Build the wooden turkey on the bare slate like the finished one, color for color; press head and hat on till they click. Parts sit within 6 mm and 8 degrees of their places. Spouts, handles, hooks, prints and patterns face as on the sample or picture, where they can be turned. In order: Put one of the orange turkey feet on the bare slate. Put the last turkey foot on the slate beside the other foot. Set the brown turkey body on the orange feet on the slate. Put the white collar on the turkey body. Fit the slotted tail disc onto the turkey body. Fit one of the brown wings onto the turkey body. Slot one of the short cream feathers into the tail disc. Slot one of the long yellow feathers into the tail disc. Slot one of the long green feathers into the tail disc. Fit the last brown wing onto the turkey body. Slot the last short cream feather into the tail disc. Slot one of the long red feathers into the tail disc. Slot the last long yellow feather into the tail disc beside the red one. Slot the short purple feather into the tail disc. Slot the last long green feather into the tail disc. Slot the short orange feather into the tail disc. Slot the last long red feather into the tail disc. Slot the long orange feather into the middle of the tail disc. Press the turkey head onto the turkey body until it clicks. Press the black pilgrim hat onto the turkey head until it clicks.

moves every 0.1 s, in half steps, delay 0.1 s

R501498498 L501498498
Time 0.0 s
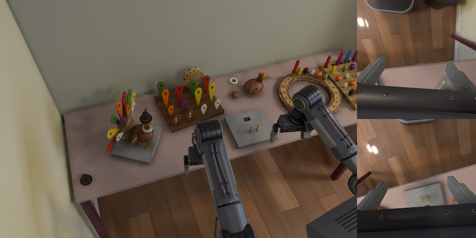C553 R602754420500600500400500491110e646728364 L523755388500600500400500491110e541721316

hold
hold
hold
hold
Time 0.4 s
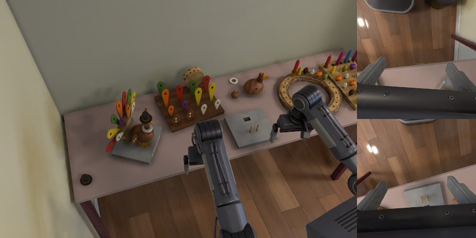C553 R602754420500600500400500491110e646728364 L523755388500600500400500491110e541721316

hold
hold
hold
hold
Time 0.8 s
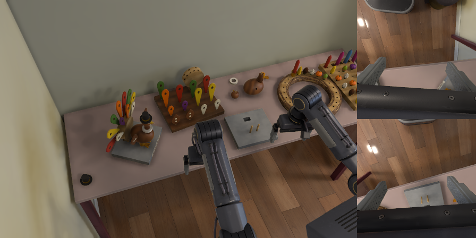C553 R602754420500600500400500491110e646728364 L523755388500600500400500491110e541721316

hold
hold
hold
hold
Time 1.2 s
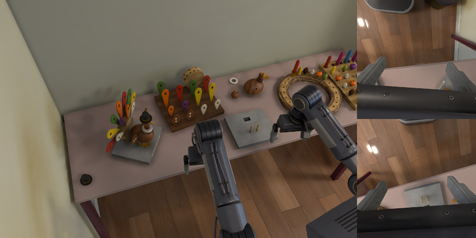C553 R602754420500600500400500491110e646728364 L523755388500600500400500491110e541721316

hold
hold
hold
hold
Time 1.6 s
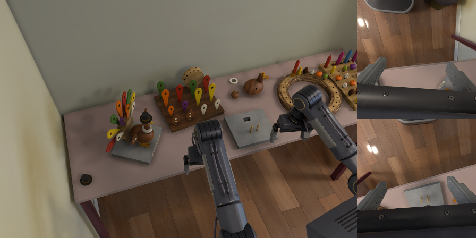C553 R602754420500600500400500491110e646728364 L523755388500600500400500491110e541721316

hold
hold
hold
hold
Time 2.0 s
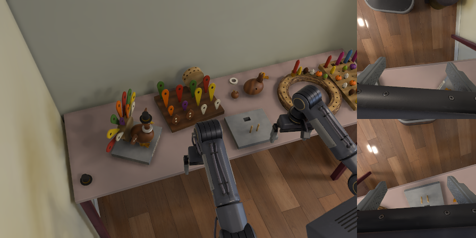C553 R602754420500600500400500491110e646728364 L523755388500600500400500491110e541721316

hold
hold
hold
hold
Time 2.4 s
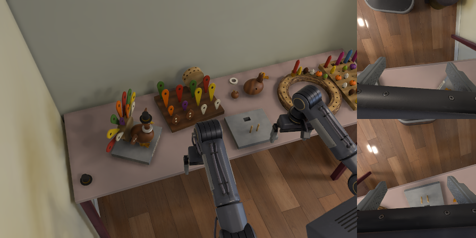C553 R602754420500600500400500491110e646728364 L523755388500600500400500491110e541721316

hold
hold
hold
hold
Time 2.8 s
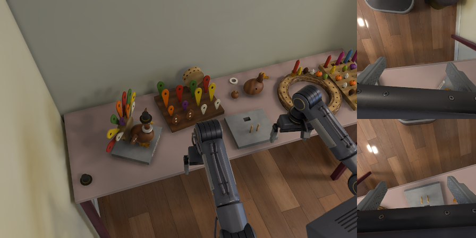C553 R602754420500600500400500491110e646728364 L523755388500600500400500491110e541721316

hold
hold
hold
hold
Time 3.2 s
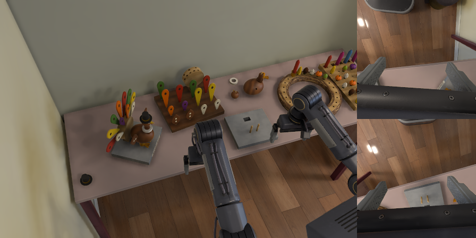C553 R602754420500600500400500491110e646728364 L523755388500600500400500491110e541721316

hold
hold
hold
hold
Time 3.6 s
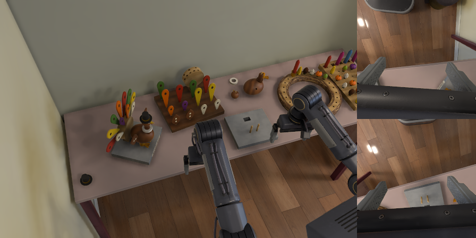C553 R602754420500600500400500491110e646728364 L523755388500600500400500491110e541721316

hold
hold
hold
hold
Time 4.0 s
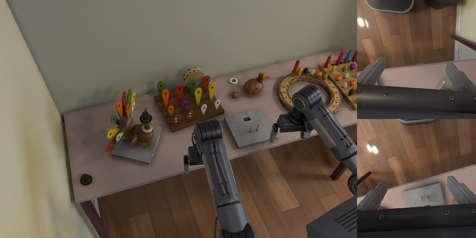C553 R602754420500600500400500491110e646728364 L523755388500600500400500491110e541721316

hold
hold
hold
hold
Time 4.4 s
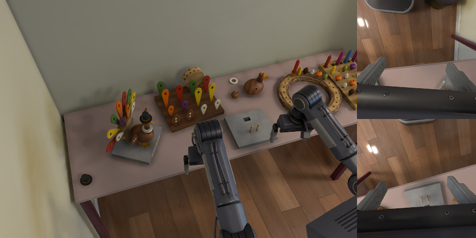C553 R602754420500600500400500491110e646728364 L523755388500600500400500491110e541721316

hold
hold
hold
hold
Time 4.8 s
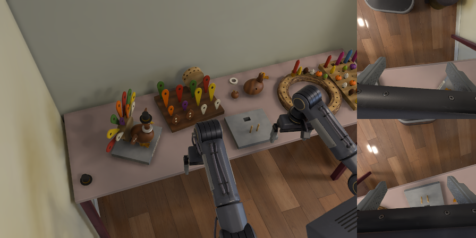C553 R602754420500600500400500491110e646728364 L523755388500600500400500491110e541721316

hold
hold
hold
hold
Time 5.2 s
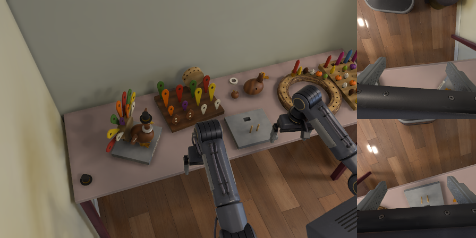C553 R602754420500600500400500491110e646728364 L523755388500600500400500491110e541721316

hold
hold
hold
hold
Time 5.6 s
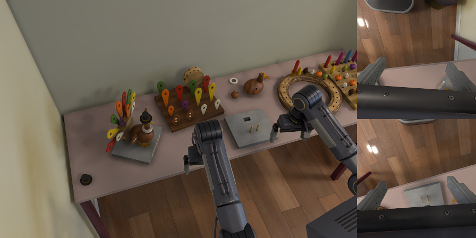C553 R602754420500600500400500491110e646728364 L523755388500600500400500491110e541721316

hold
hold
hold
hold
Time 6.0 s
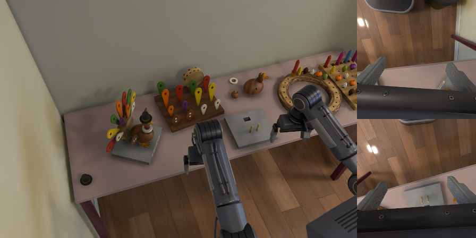C553 R602754420500600500400500491110e646728364 L523755388500600500400500491110e541721316

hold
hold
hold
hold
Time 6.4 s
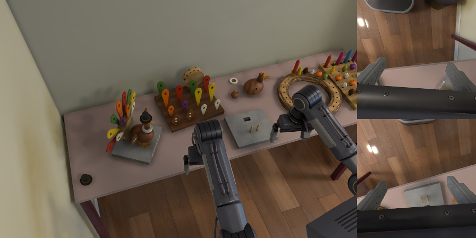C553 R602754420500600500400500491110e646728364 L523755388500600500400500491110e541721316

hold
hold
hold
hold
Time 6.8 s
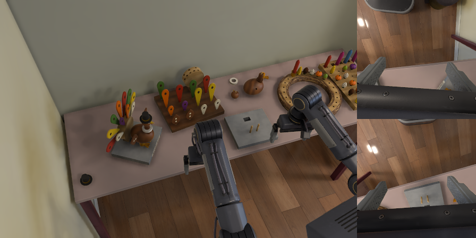C553 R602754420500600500400500491110e646728364 L523755388500600500400500491110e541721316

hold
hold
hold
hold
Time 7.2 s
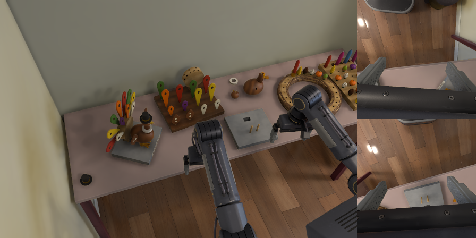C553 R602754420500600500400500491110e646728364 L523755388500600500400500491110e541721316

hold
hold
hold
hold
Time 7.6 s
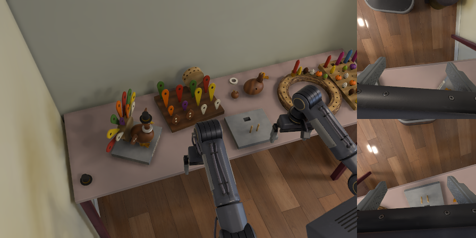C553 R602754420500600500400500491110e646728364 L523755388500600500400500491110e541721316

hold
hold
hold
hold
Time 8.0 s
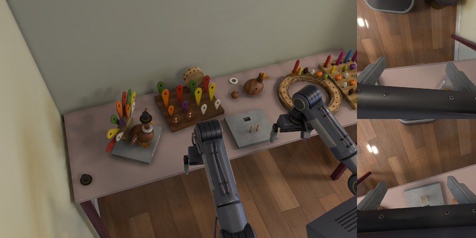C553 R602754420500600500400500491110e646728364 L523755388500600500400500491110e541721316

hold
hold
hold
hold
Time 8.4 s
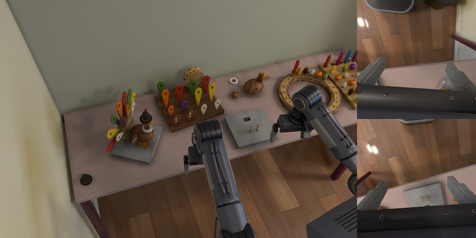C553 R602754420500600500400500491110e646728364 L523755388500600500400500491110e541721316

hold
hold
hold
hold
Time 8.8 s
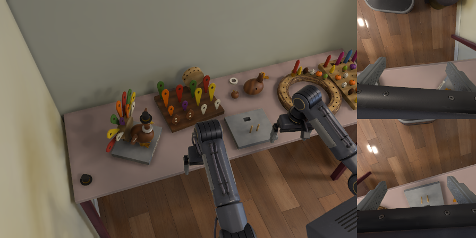C553 R602754420500600500400500491110e646728364 L523755388500600500400500491110e541721316

R501494498 L501494496
R501486498e500486500 L501486496e500486500
R501474496e503470499 L501474498e500470500
R503462497e503460499 L503462499e500460500
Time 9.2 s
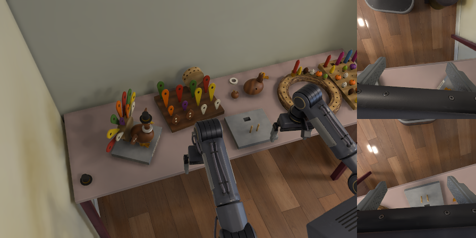C553 R602751419500600500400500491110e646725364 L523751388500600500400500491110e541718316

R503454499e497460501 L503454499e499460502
R501444498e485456495 L501444498e499458504
R501452498e492458497 L501450496e499458502
R501456498e496458499 L501456496e500460500
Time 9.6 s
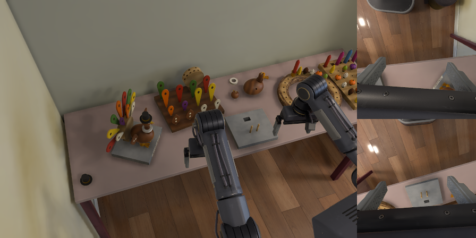C553 R602740419500600500400500491110e645716363 L523741388500600500400500491110e541708316

R503456499e498458499 L503458499e500458500
R501456498e502458501 L501458498e500458500
R501458498e503458503 L501458498e500458500
R501458498e503460503 L501458496e500458500
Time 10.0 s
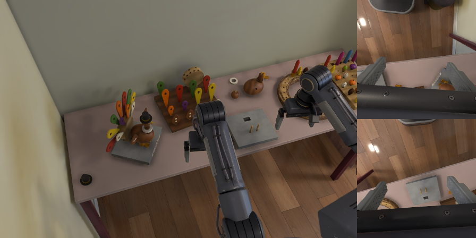C553 R602731420500600500400500491110e645706363 L523731388500600500400500491110e541699316

R501454496e497456497 L501454496e500458500
R501456496e501458498 L501456498e500458500
R501456498e501460503 L501456498e500458500
R503456499e498458499 L503454499e500458500
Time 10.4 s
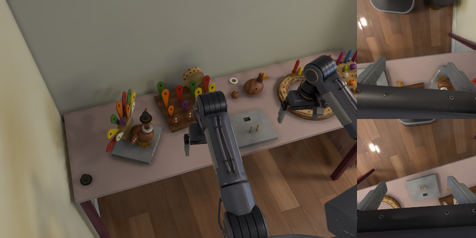C553 R602721420500600500400500491110e645697363 L523721388500600500400500491110e541689316

R501456498e498458499 L503456497e500458500
R501458498e503460503 L501458496e500458500
R503462499e510462508 L501462498e501460498
R503468497e511460504 L501468498e501458496
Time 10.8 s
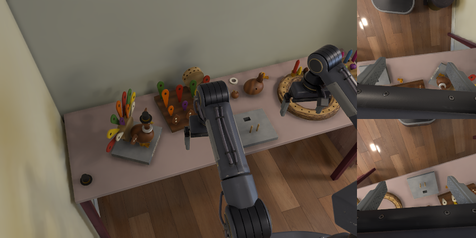C553 R602712420500600500400500491110e645688364 L523712388500600500400500491110e541680316

R503478497e509468499 L501478496e501470496
R501490496
hold
hold
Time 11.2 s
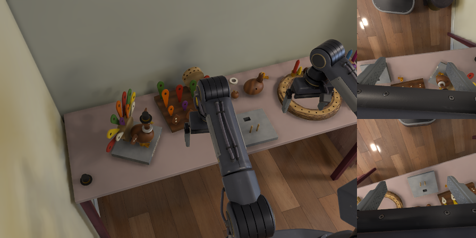C553 R602709420500600500400500491110e646683364 L523710388500600500400500491110e541676316

hold
hold
hold
hold
